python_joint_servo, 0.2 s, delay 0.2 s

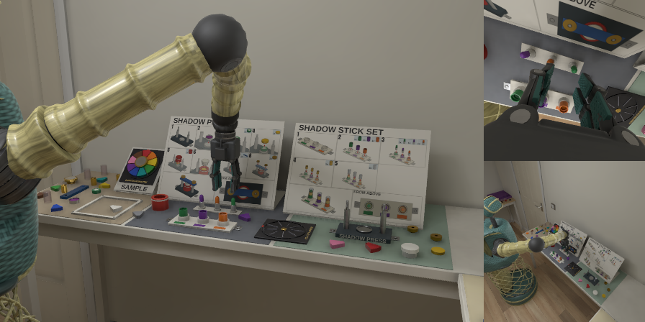R joints 129 37 41 108 -65 -60 24, 720 -200 99, 1 3 -100, 45 -90 -2, 46. Torso joints 574. Base. Camera -273 -1293 584, 67 69 -27, 71 -70 -1
arm.servo_j([2.250, 0.651, 0.711, 1.885, -1.129, -1.042, 0.423])
arm.gripper.move(0.046)
torso.move(0.574)
base.move(0.000, 0.000, 0.000)

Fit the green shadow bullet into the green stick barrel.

arm.servo_j([2.206, 0.627, 0.711, 1.807, -1.110, -1.061, 0.371])
